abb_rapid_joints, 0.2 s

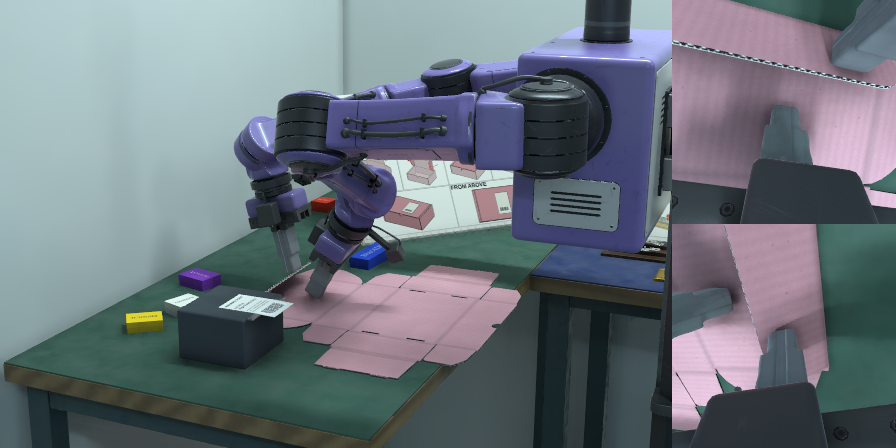R joints 81 11 81 51 -48 -106 -16, 568 -83 42, -25 0 -97, 97 -1 -25, 0. L joints 89 11 63 96 -109 -68 123, 505 -45 20, 48 -12 -87, -1 -99 14, 0. Torso joints 805. Base. Camera -235 1535 632, 39 -88 -28, -91 -40 -1
T_ROB_R: MoveAbsJ [81.1,11.2,81.3,51.4,-47.5,-105.9,-16.3], vmax, fine, tool0;
T_ROB_R: g_MoveTo 0.0;
T_ROB_L: MoveAbsJ [89.0,11.1,63.3,96.3,-109.1,-68.4,123.5], vmax, fine, tool0;
T_ROB_L: g_MoveTo 0.0;
Set_torso [804.7];
Set_base [0.0,0.0,0.0];

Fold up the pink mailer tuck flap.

T_ROB_R: MoveAbsJ [84.3,15.5,82.1,59.8,-54.1,-101.1,-13.0], vmax, fine, tool0;
T_ROB_L: MoveAbsJ [88.6,10.9,63.1,95.5,-108.6,-67.7,122.4], vmax, fine, tool0;
Set_torso [802.7];
